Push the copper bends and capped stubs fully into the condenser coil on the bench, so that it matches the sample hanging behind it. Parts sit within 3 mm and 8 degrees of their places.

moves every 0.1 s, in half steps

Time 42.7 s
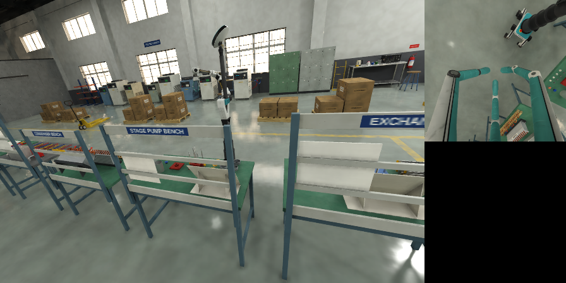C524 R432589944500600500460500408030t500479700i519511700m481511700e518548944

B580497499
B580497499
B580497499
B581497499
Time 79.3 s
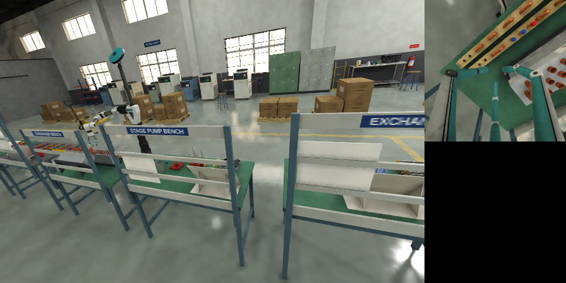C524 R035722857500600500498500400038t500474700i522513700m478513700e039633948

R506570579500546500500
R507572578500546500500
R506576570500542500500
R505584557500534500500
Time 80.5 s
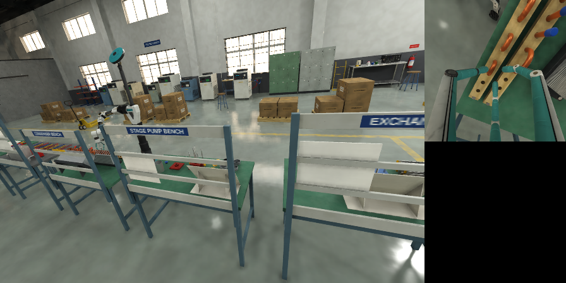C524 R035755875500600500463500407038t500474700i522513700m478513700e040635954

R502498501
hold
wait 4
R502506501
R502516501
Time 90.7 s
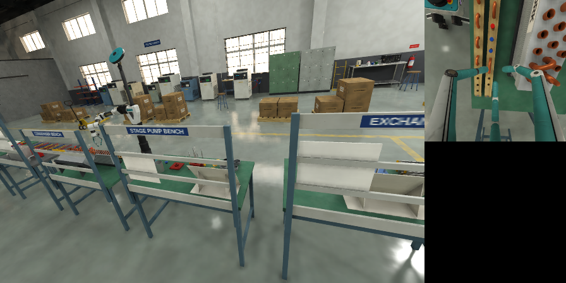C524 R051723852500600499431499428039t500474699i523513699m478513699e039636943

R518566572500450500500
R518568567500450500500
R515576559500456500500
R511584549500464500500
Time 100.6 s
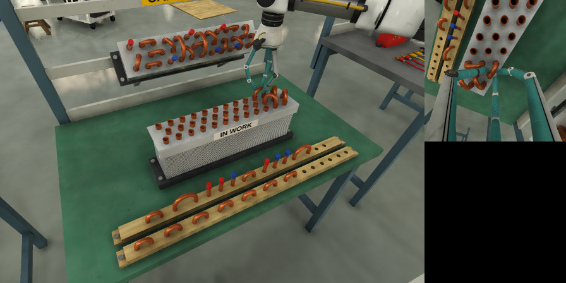C545 R543611426499600500455500589019t500476699i510506700m490506699e611537363

Rt500503500
Rt500503500m498501500
R499484498t500503500
R500470494t500498500i504502500m496502500
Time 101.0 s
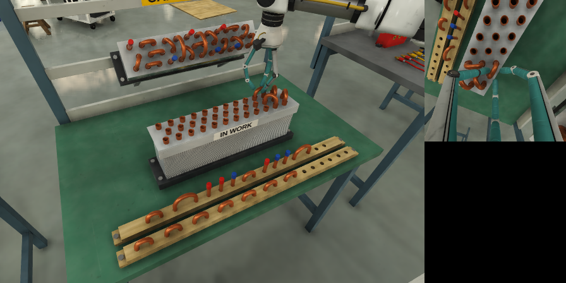C545 R543611426499600500455500589026t500480699i516509700m484510700e611537363

R508454472t500495500i506504500m494503500
R519450444i505503500
R534462411
R543480385e597488461
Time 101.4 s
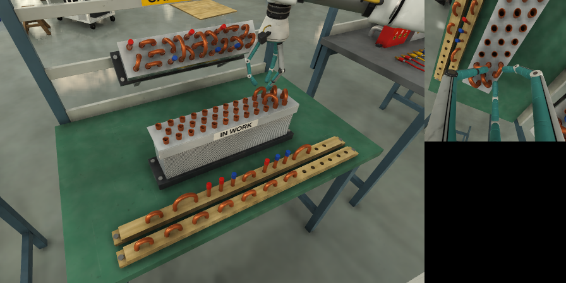C545 R546604420499600500455499589038t500475699i522513700m478513700e618535361

R549498371e603488453
R548510369e598486450
R549526371e589488448
R546542376
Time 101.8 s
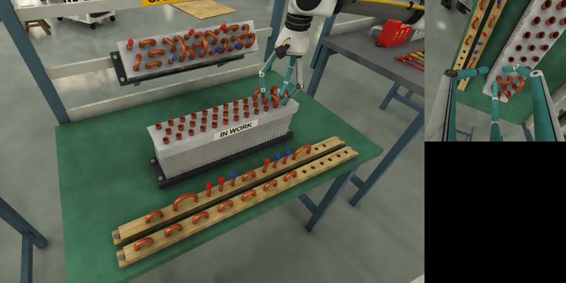C545 R554605400499600501455499589038t500475699i522513700m478513700e634533353

R545562384498498499500
R543578391
R539588401
R537596408
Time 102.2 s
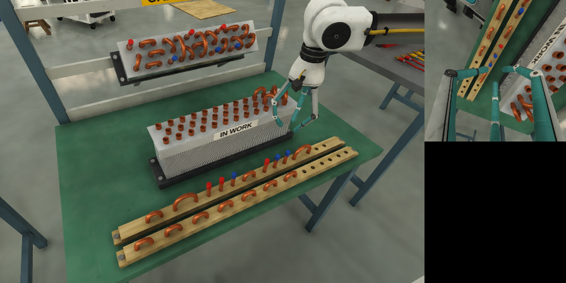C545 R562617381500600500454500589038t500475699i522513700m478513700e645533345

R531600422
R523604439
R513606461
R506604479
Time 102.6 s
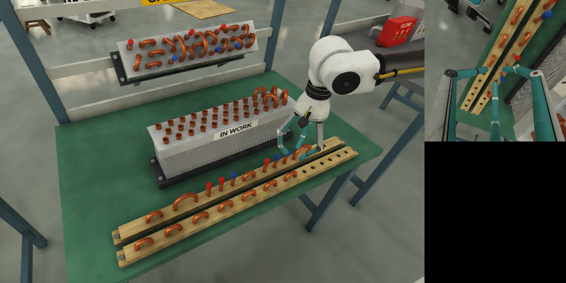C545 R566634371500600500454500589038t500475699i522513700m478513700e649537341

R501584489
R501558496
R499532496
hold
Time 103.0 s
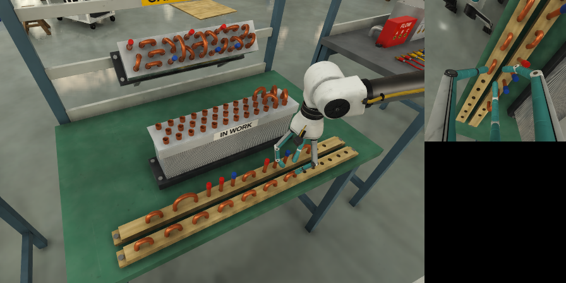C545 R567646370500600499454501589038t500475699i522513700m478513700e647542340

hold
R499500498
hold
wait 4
R499506496
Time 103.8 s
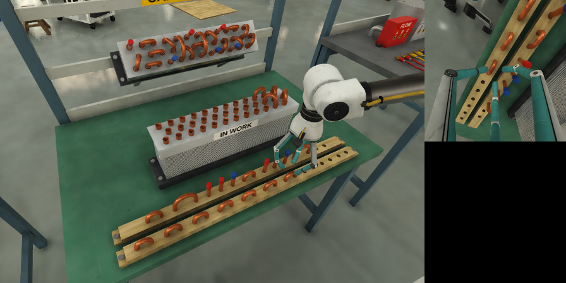C545 R567647370500600500454500589038t500475699i522513700m478513700e647542340

R499514496
R499520496
R498518499
R498512499
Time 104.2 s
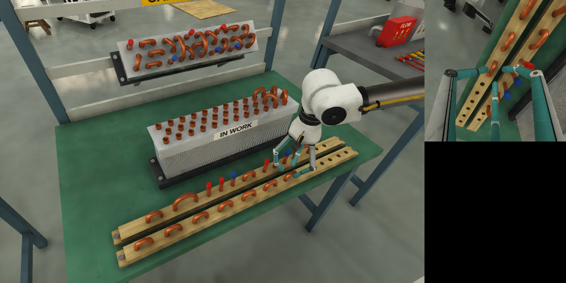C545 R566651370500600500454500589038t500475699i522513700m478513700e646543340

R498508499
hold
hold
hold
Rt500502500i497498500m503499500
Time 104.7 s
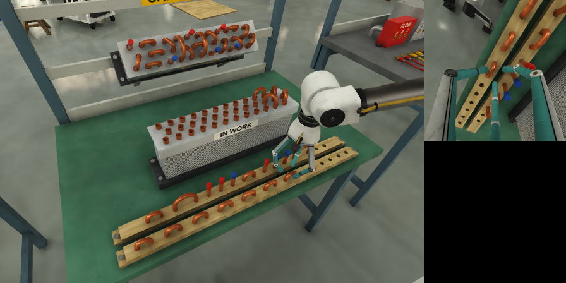C545 R566652370500600500454500589038t500475699i522513700m478513700e646544340

Rt500505500i495497500m505497500
hold
Rt500505500i495497500m504497500
Rt500505500i495497500m505497500
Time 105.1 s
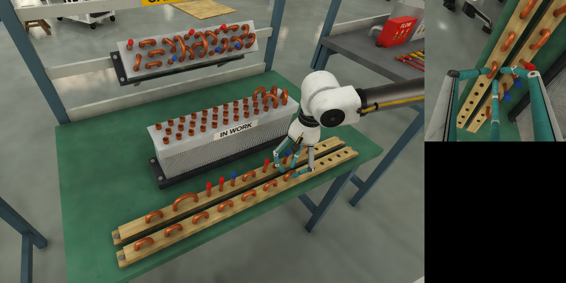C545 R566652370500600500454500589027t500480699i517510700m483510700e646544340

Rt500505500i495497500
Rt500499500i495497500m505498500
Rt500499500i495497500m505498500
Ri495497500m505497500
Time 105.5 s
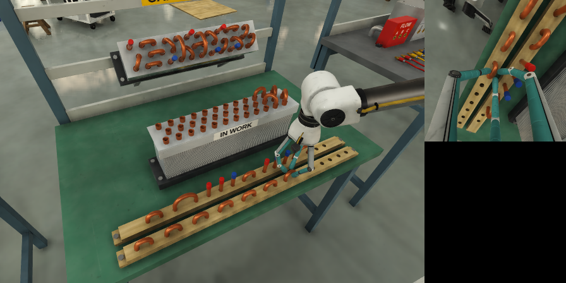C545 R566651370500600500454500589016t500481700i510506700m489507700e646544340

Ri495497500m504497500
Ri495497500m504497500
Ri499499500m505497500
Rm505497500
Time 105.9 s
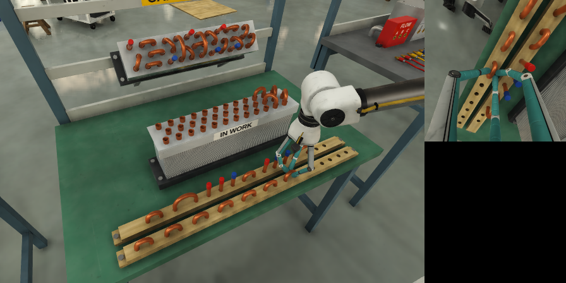C545 R566651370500600500454500589010t500480700i506504700m494504700e646544340

Rt500503499i496497498m502499499
R501498496t500504499
R503498491m501499498
R506494486t500503499i497498499m502498499
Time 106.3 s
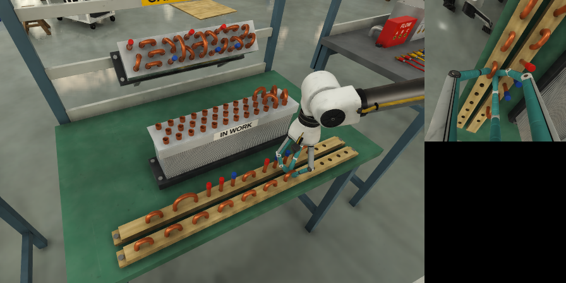C545 R566652370500600500454500589009t500481700i505503700m494504700e646544340

R504484486e511482497
R501468489e512478498
R498442494e515468500
R499418498e520460498
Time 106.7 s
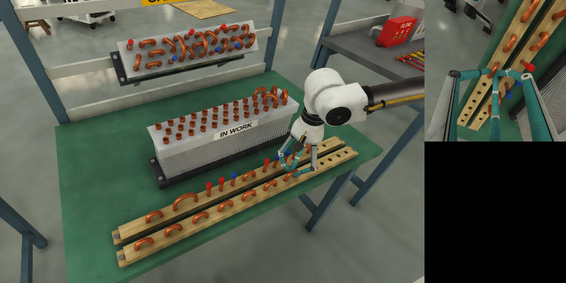C545 R567648368500600500454500589008t500481699i505504700m494504700e647541340

R495392506e521452500
R491380511500498500500
R483384520500486500500
R477396528500470500500
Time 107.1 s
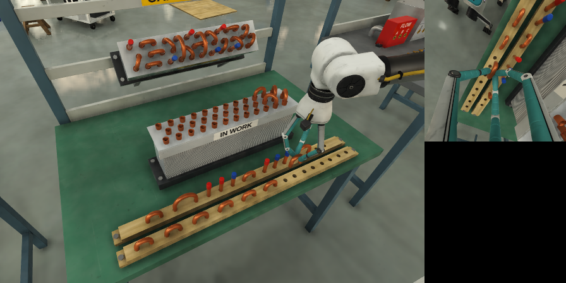C545 R566630370499600500452499588008t500481699i505504700m494504700e650534340

R472408538499458498500i498497499
R466414546499452498500
R462416549499450498500
R459418552500450500500
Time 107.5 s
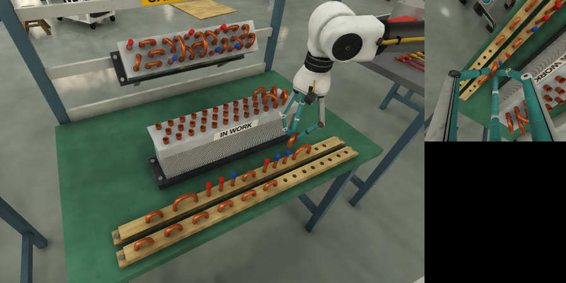C545 R561615377500600500432500573008t500481699i505503700m494504700e646532345

R457422552500450500500
R456428557500452500500
R453436560500452500500
R450444563500452500500
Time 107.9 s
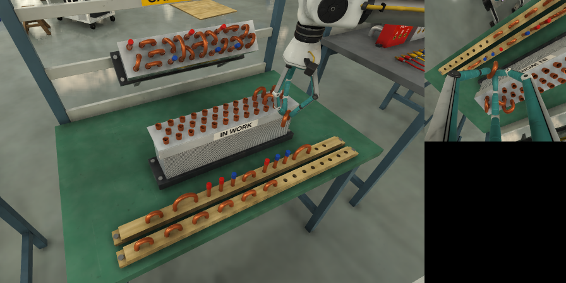C545 R554604387500600500414500552008t500481699i505503700m494504700e639531351

R447456566500450500500e437496542
R443466569502450499500e435498540
R440478572502450499500e428498540
R441490570502452499500
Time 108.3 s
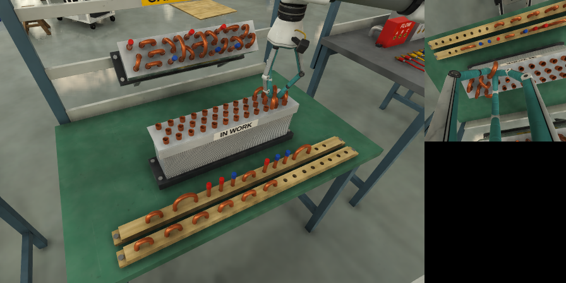C545 R545598398500600500403500525008t500481699i505503700m494504700e627531358

R447512562502460499500
R458532548502470499500
R475544528502482499500
R489540512
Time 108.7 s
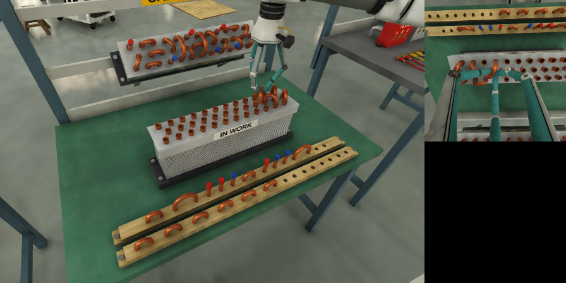C545 R538602407500600499400500506008t500481699i505503700m494504700e617533362

R496526501
R499512498
R499504498
hold
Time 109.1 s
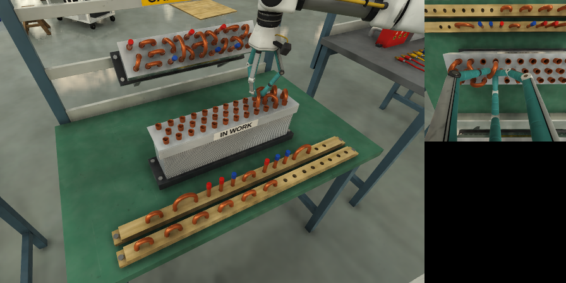C545 R537605408500600500400500505008t500481699i505503700m494504700e617535362

hold
hold
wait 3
R499502496
R499506496
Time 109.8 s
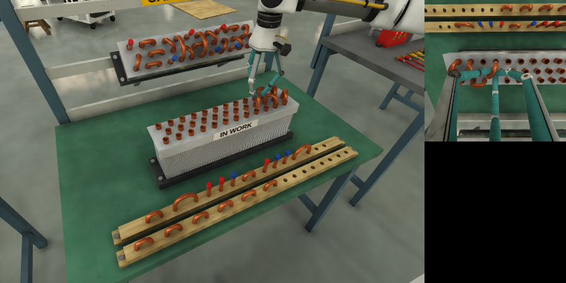C545 R537606408500600500400500505008t500481699i505503700m494504700e617535362

R499510496500498500500
R499512498
R499512498
R499512498
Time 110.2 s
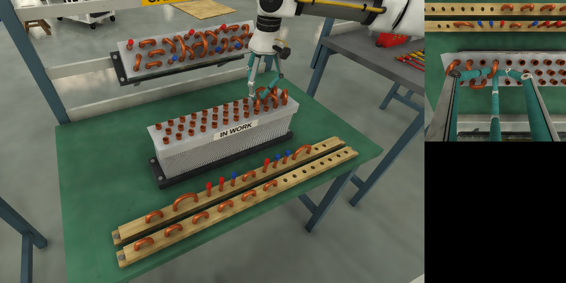C545 R537608408500600500400500504008t500481699i505503700m494504700e617536361

R499512496
R499512496
R499510496
R499506498
